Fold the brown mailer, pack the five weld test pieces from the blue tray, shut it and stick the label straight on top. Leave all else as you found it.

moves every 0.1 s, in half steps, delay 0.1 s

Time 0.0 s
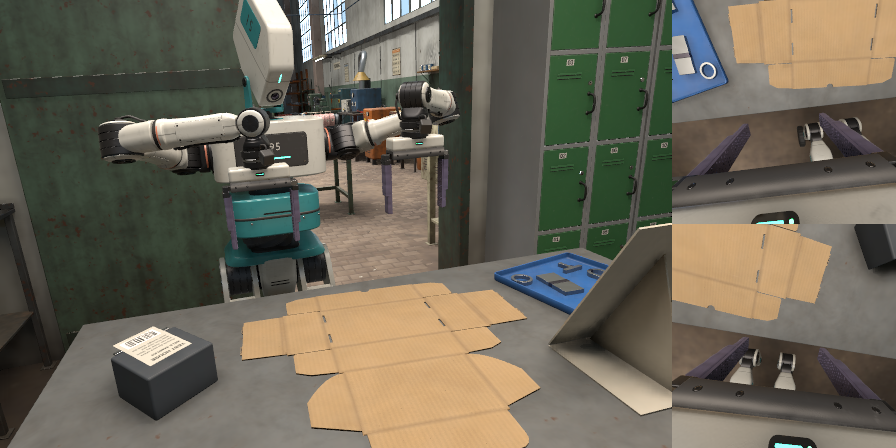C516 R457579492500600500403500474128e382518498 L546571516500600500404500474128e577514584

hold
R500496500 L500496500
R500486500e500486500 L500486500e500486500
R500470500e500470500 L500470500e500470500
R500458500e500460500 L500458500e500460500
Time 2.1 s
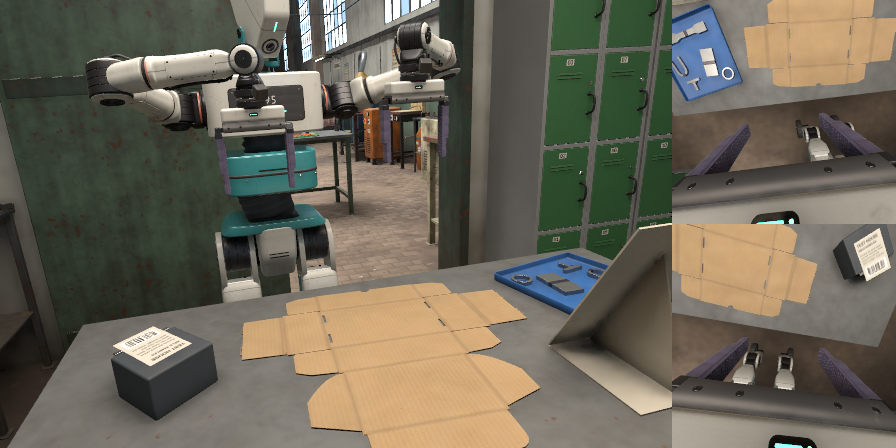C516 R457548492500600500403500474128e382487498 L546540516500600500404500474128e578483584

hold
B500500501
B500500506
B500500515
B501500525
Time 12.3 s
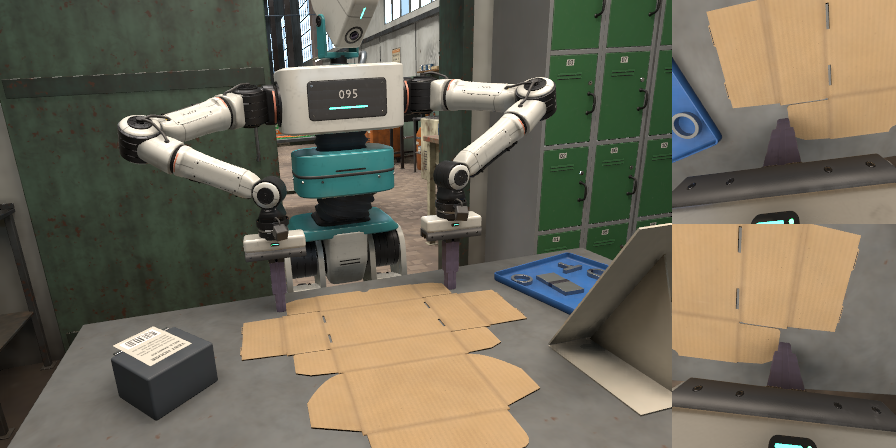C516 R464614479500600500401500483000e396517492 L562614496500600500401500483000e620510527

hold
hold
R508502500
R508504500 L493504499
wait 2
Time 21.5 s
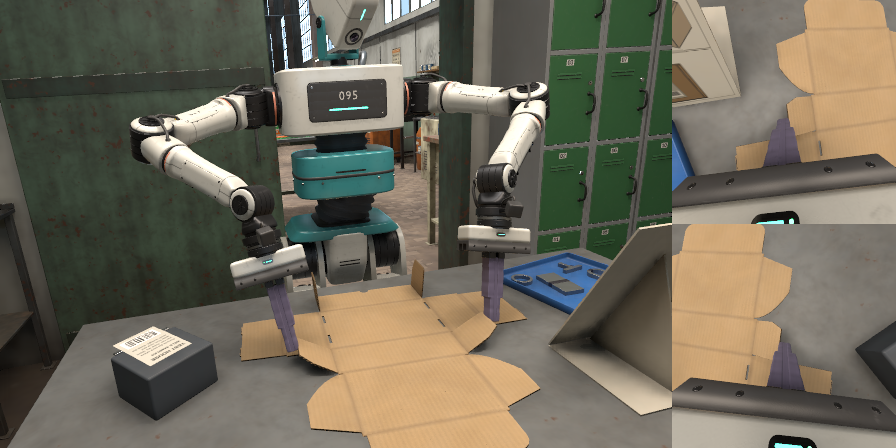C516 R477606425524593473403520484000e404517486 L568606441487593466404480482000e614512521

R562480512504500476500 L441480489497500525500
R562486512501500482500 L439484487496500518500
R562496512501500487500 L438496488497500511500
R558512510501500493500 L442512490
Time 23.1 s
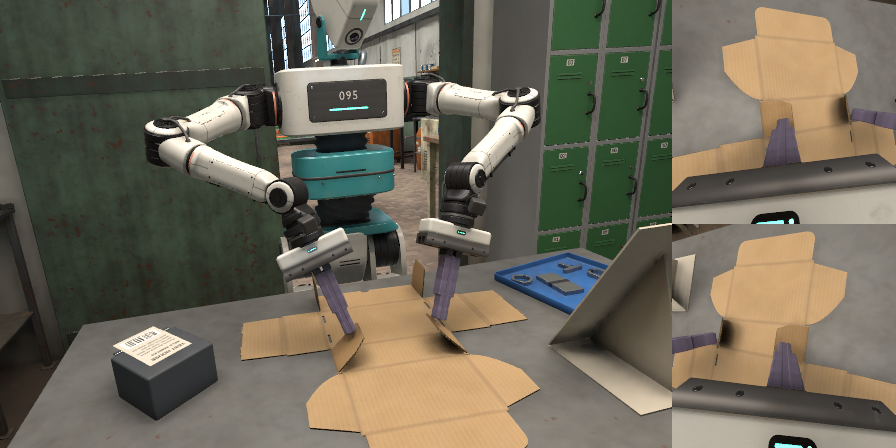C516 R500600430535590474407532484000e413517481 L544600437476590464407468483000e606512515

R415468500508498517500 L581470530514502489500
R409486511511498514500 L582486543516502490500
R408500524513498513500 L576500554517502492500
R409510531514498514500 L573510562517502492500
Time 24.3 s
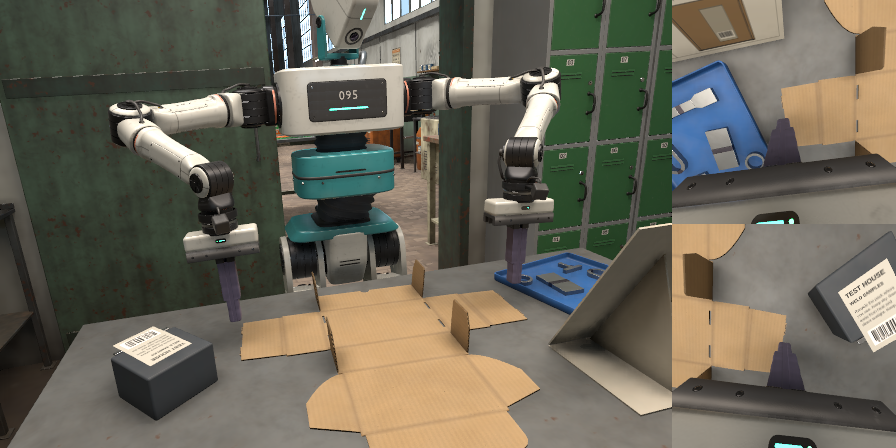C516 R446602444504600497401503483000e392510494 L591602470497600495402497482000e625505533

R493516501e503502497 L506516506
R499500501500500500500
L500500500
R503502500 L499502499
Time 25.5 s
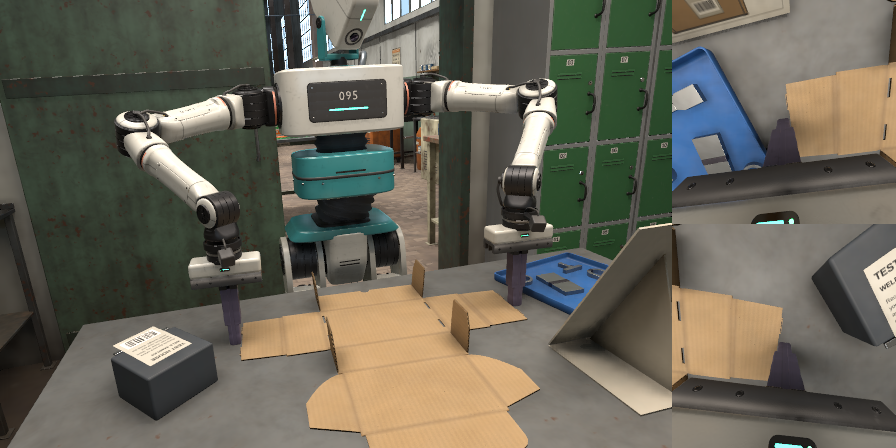C516 R445614447500600500401500484000e395514492 L591614471500600500401500483000e622511529

hold
R507500501 L494500500
R507498501
R507496501 L494496500
R508486500 L492486500
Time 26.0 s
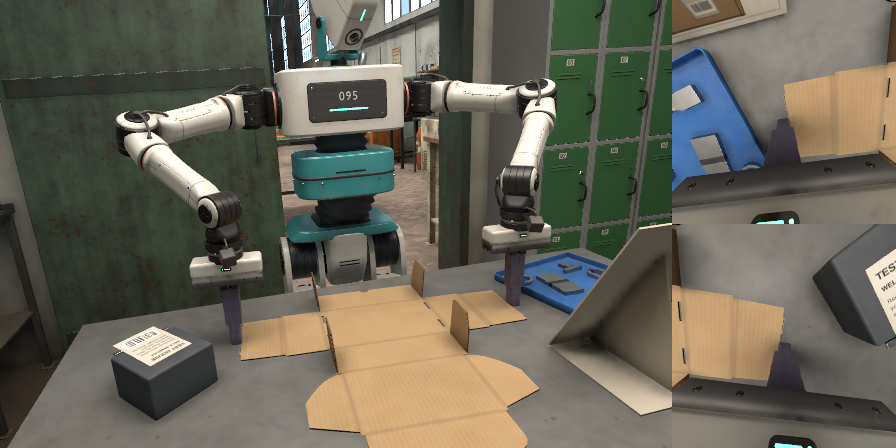C516 R445614447499600500401499484000e395514492 L590614471501600500401501483000e621511528

R508476500 L490476499
R513468501 L487470499
R517466503 L483466497
R520466503 L480466497
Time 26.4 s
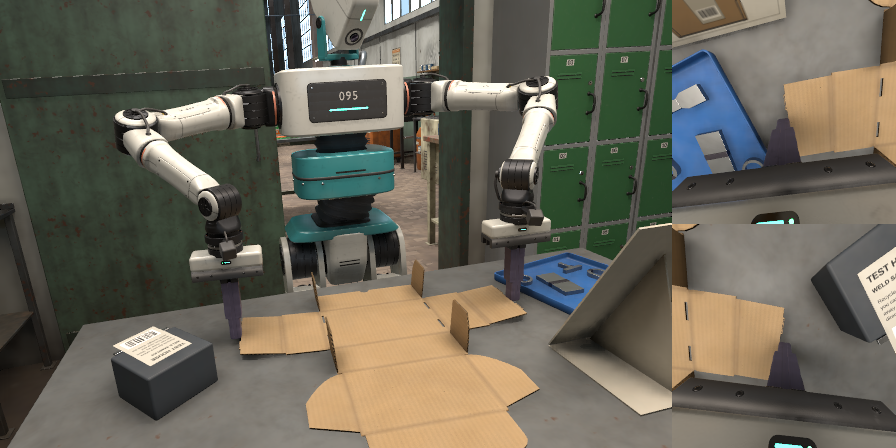C516 R446610447499600500401499484000e394513492 L590610471501600500401501483000e622509529

R523470503 L479470496
R520482503 L482482496
R513494501
hold
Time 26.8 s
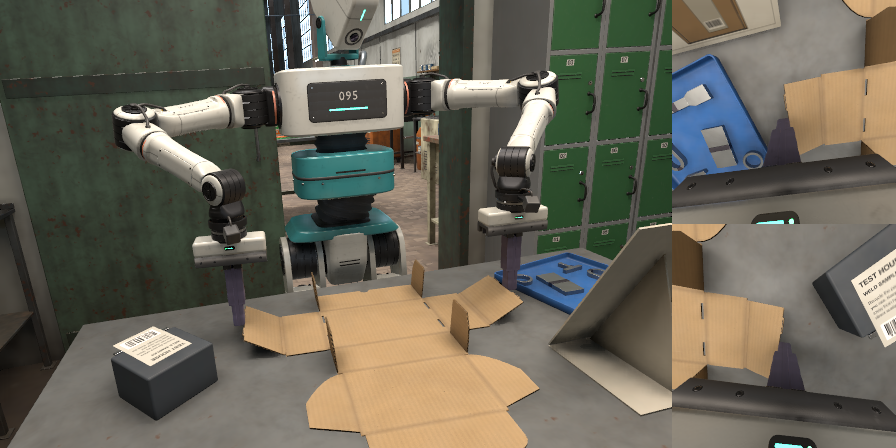C516 R448604447499600500401499484000e394511492 L588604471501600501401501483000e622506529

hold
R487510499 L513508501
R469522494 L531520506
R475542494 L525542506
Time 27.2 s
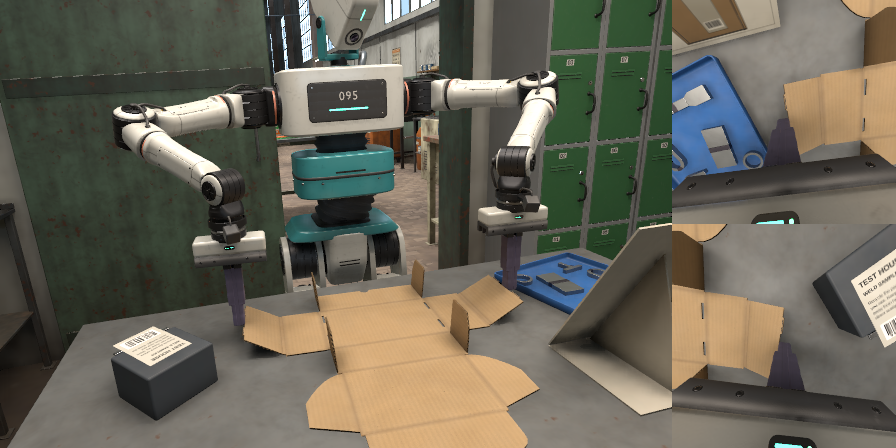C516 R447605447499600500401499484000e394511493 L589605471501600500401501483000e622506530

R493554499 L507556501
R508542503 L492542497e489514489
R517516503 L483514497
R516490501500500494500 L484492499497500506500
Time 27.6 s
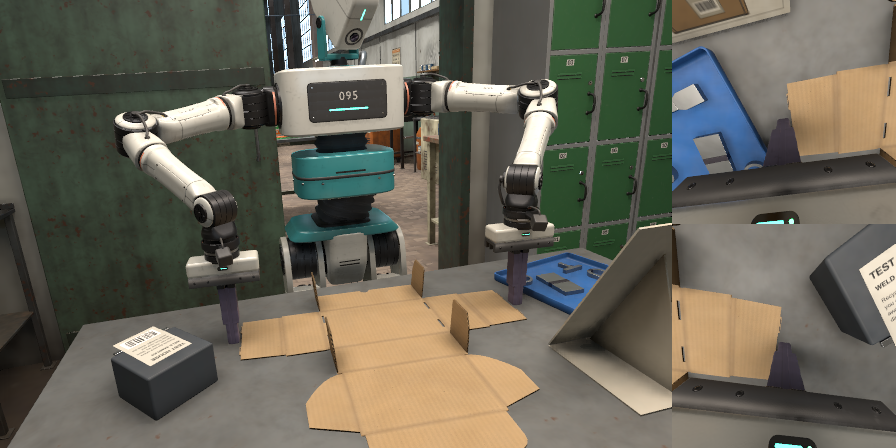C516 R445614447500600500401500484000e394514493 L591614471500600501401500483000e622511529

R514478503501500487500 L487480499497500514500
R521468504503500477500 L479466496496500524500
R530462504506500469500 L469462494494500531500
R544462507507500465500 L453462493494502534500
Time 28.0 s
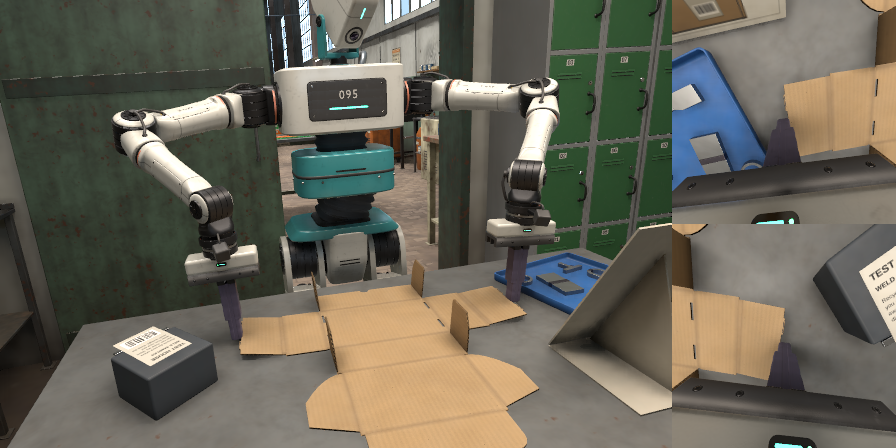C516 R446611447508600501402508484000e392513495 L590611471492600499402492483000e624510532

R559466509504500465500 L438466488493502535500
R572474510504498467500 L425474487494502534500
R552482507504500476500 L448482490496500524500
R548488509503500480500 L452488491496498518500
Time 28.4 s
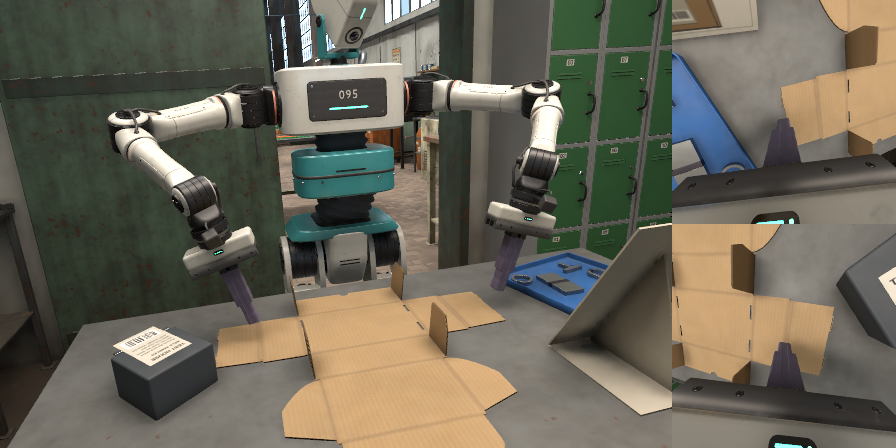C516 R456604448530595505406531484000e389514498 L579604469469595495406469484000e627512537

R544498510501500487500 L456498493499498513500
R544506507501500493500 L456506493499500507500
R544512507 L458510491e486500477
R541516507e520502480 L460516494e483500474
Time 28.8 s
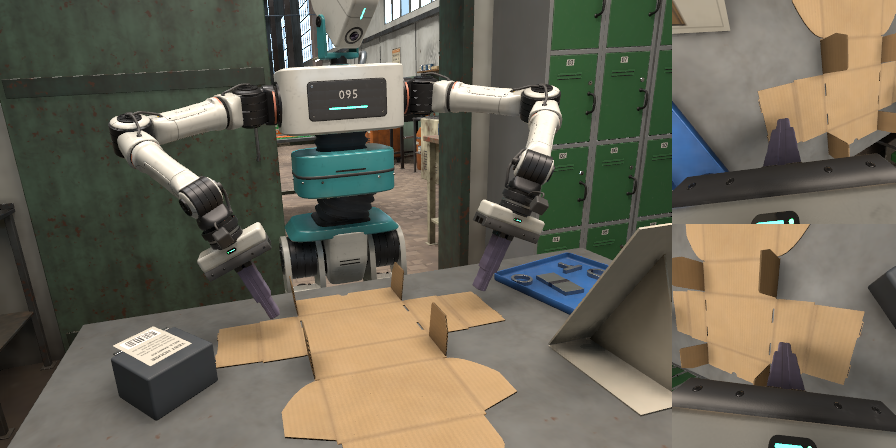C516 R466603450540591507410540485000e390516497 L569603467460591493410459485000e626514535

R535518507 L465516493e483508477
R528514503 L473516496
R518514504 L480514497
R508510503 L490510499
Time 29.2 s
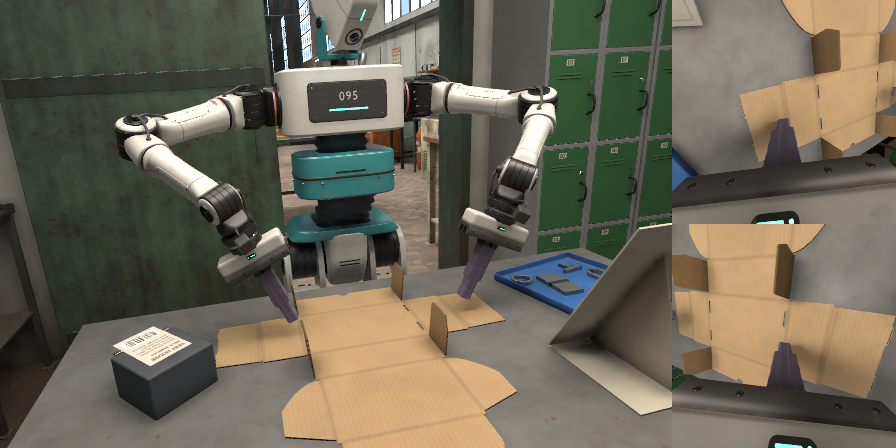C516 R474606451540591507410541485000e395517493 L562606466460591493410459485000e623515531

R501500501 L497500500
R492474497499500507500 L510476501500500494500
R477454494497500511500 L524454504501500487500
R453468493496500518500 L548466509504500482500
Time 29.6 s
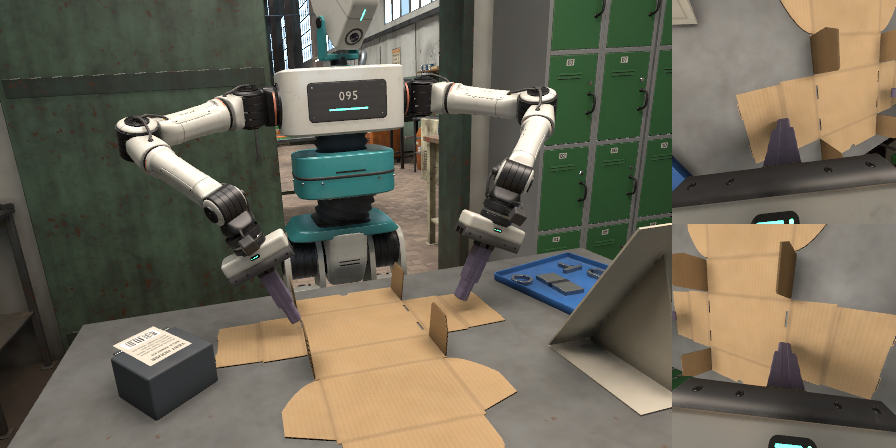C516 R475605452538592507409539485000e395516492 L561605466461592493409461485000e622514530

R432494488496500524500 L566492513507500476500
R429516486497500525500 L571516512506500475500
R438526488497500523500 L564526510503500477500
R463518494497500514500 L538520507503500486500
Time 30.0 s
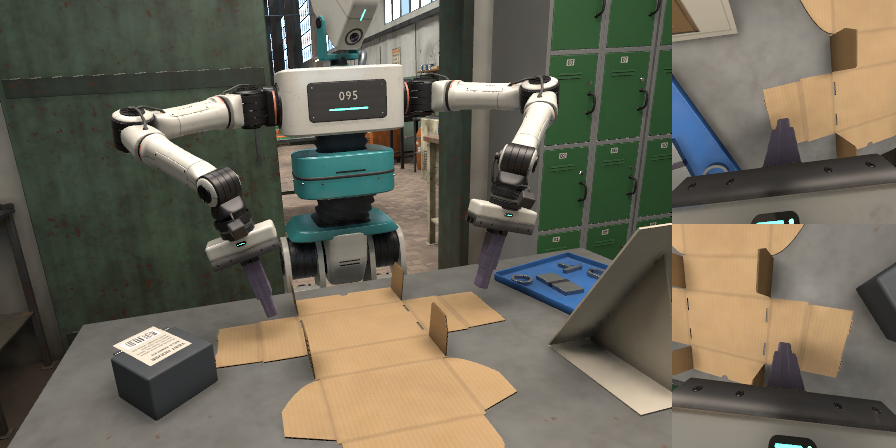C516 R462602449523597504404523484000e393512493 L574602468477597496404477484000e624509531

R487506499 L513506501
hold
R500500500
R496500499 L499502501
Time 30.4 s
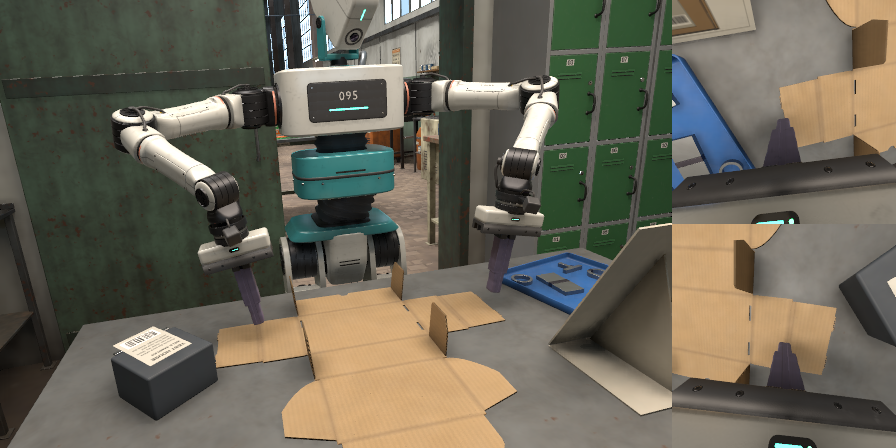C516 R457605449517599503403517484000e393512494 L579605469483599497403483483000e624509531

R468504490500500506500 L504508504501498490500
R438508480499498513500 L511514509503496480500
R424512474497496514500 L513514510504496479500
R422512476497496514500 L511514511504496479500e480488474
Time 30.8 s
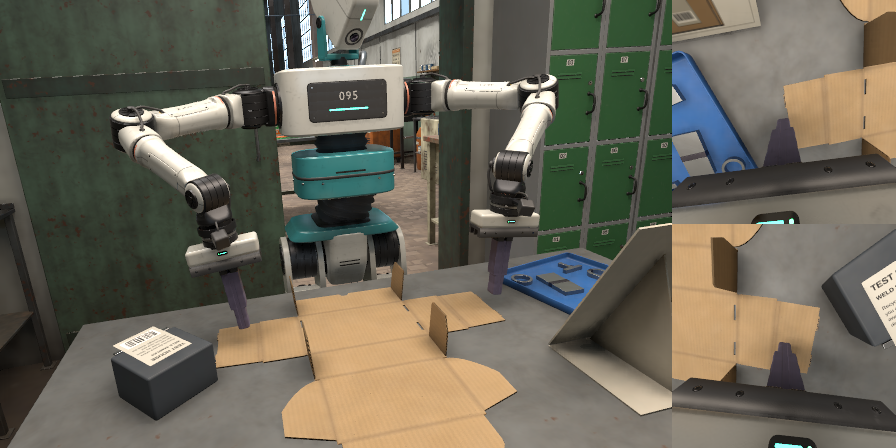C516 R448606446511599502402511482000e392512494 L580607470492600498402492481000e622508529

R424512477497498517500e493494507 L507508504
R429512477496498516500e497492503 L501506501501500496500
R463522486497498508500e504498496 L494520500
R494536497 L489536500
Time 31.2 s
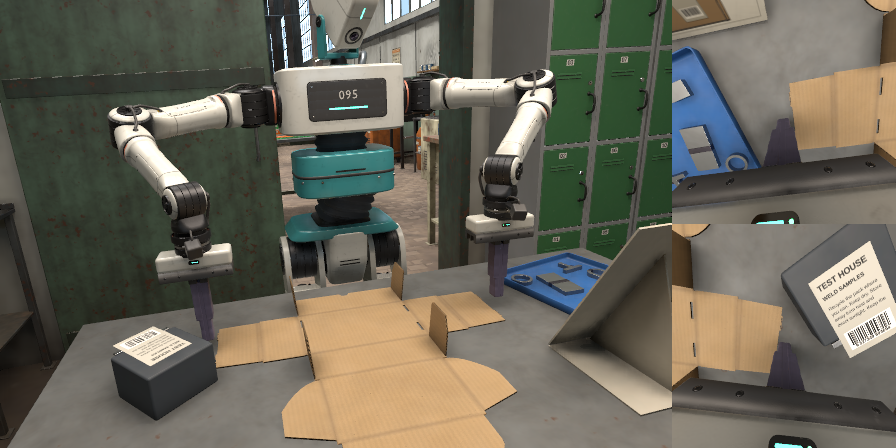C516 R432609441501600500402501480000e390511496 L581609471500600500402500480000e619506526

R508530500 L492530497
R507520501 L493518499
R507508501 L493508499
R508502503 L493504499
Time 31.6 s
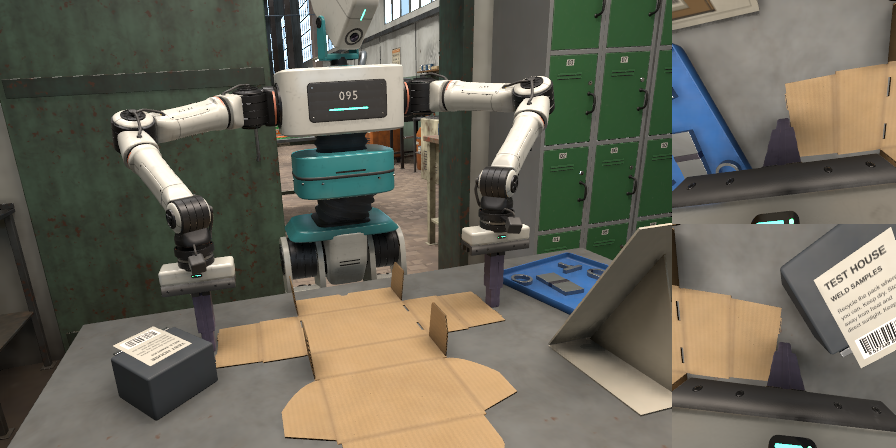C516 R434614441500600500402500480000e392513494 L579614471500600500402500480000e617509524

R508502503 L490504499
R507502501 L489502497
hold
hold
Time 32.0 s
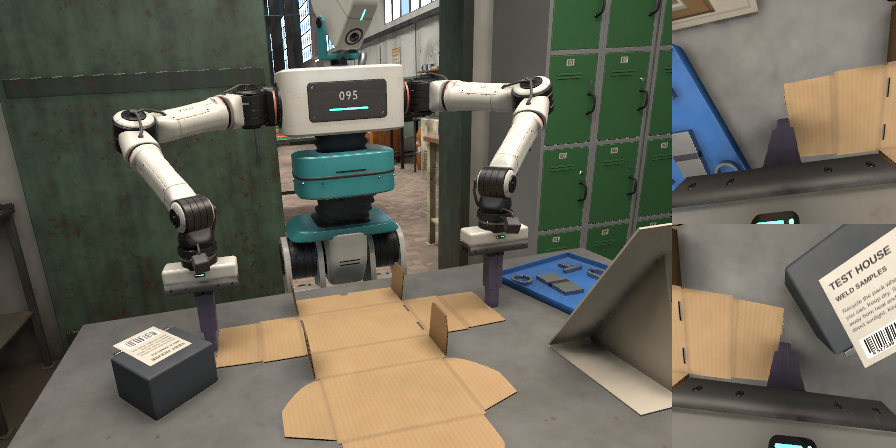C516 R435614441500600500402500480000e393514494 L579614471501600500402501480000e616509523

R504500501
L490500499
R504498501 L490498499
R506494500 L490496499
R506486500 L493486499
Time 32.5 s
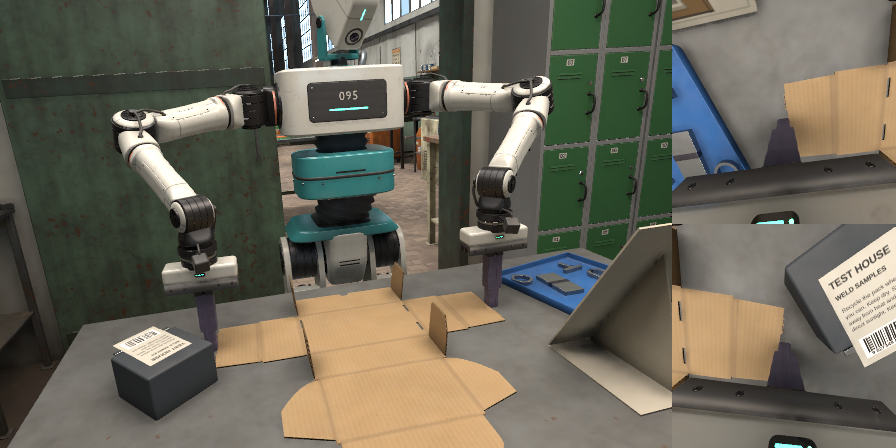C516 R434614441499600500402499480000e392514494 L579614471501600500402501480000e616509523

R508476500 L490476499
R511470503 L487470499
R516466501 L484466496
R520466503 L482466496
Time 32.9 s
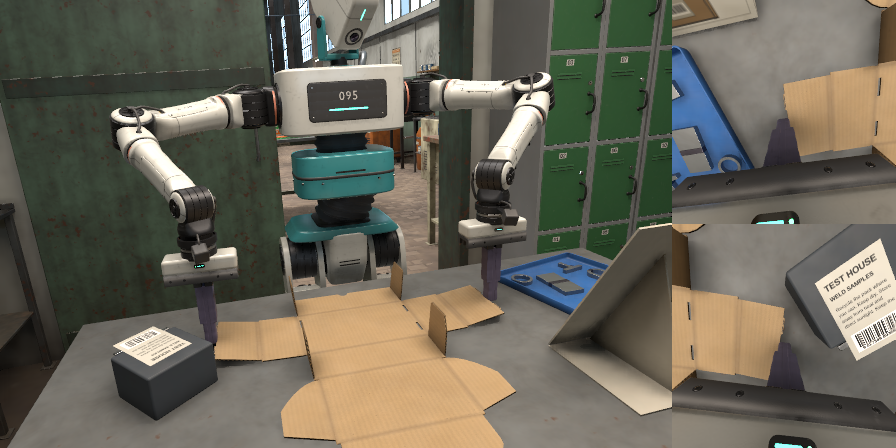C516 R435609442499600500402499480000e392512495 L578609471501600500402501480000e617507523

R521470504 L479470496
R517482503 L483480497
L489492497
hold
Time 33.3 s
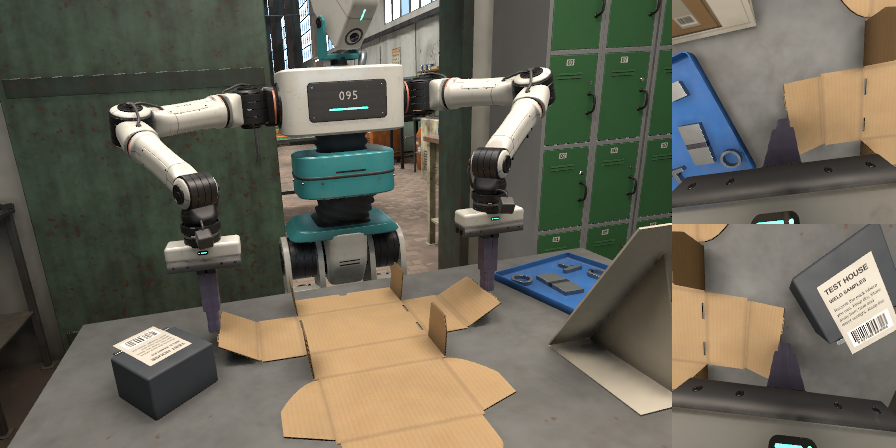C516 R437604442499600500402499480000e391510495 L576604470501600500402501480000e617504523

hold
R514492503501500490500 L483492497497500511500
R521486504504500482500 L473486496496500518500
R527488507506500475500 L469488494494500525500
R530494507507500467500 L466494494493500533500
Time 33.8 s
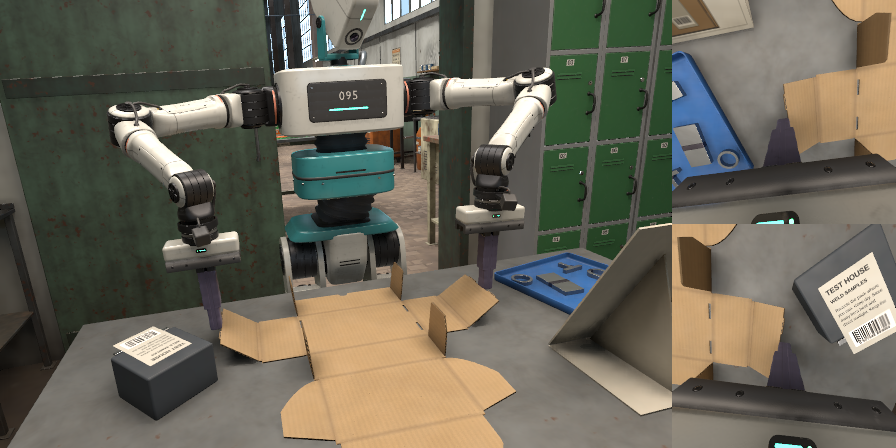C516 R438602442505600501402505480000e390510496 L574603470496600499402496480000e618504525

R535502507507500467500 L462502493491500534500
R537510509507498470500 L460510491494500531500
R524512504504500482500 L473514496499500518500
L489502497499500507500
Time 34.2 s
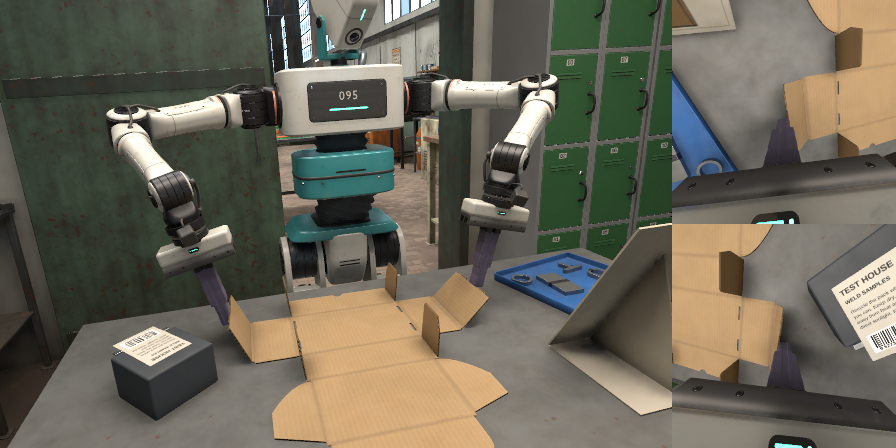C516 R444602444526596506406527480000e387512499 L569602469474597495405474481000e623509531

R503498500
hold
hold
hold
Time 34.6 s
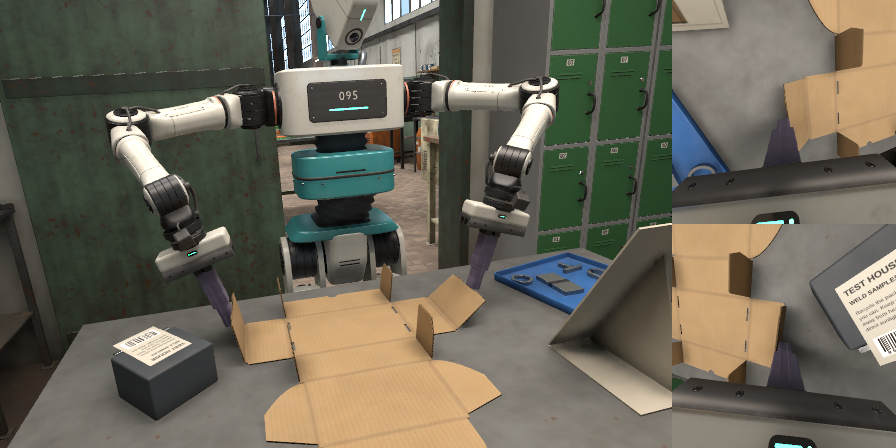C516 R445602443529596506406529481000e387512499 L568602469472596494406471481000e624509531

R510500501501500499500 L497494500497500506500
R518498501501498496500 L496488499497500508500
R523498503500498494500 L496488499497500514500
R523498503500500494500 L497490500497500517500
